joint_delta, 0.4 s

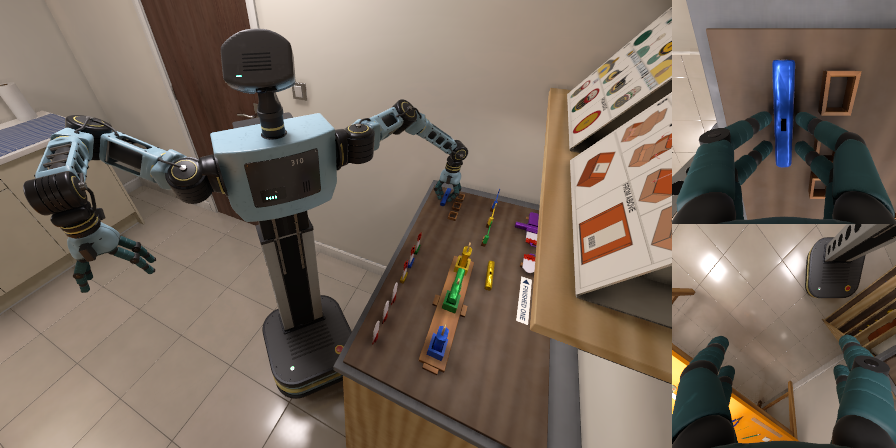R joints 63 135 -48 135 -61 92 98, 222 -429 1197, 0 0 -100, 0 100 0, 112, tips 19 -66 131, 19 66 131, -19 66 131, -19 -66 131. L joints 89 127 -130 62 -67 55 -34, -32 719 897, 0 0 -100, 77 64 0, 24, tips 19 20 131, 19 -21 131, -19 -21 131, -19 20 131. Torso joints 810. Base. Camera 832 -119 1725, -71 26 -66, 37 93 -3

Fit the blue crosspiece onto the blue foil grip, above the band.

R500500501501500500501500t500500500i500500500m500500500r500500500 L514493479493500487506479t500493498i500510498m500510498r500491498 B500500500
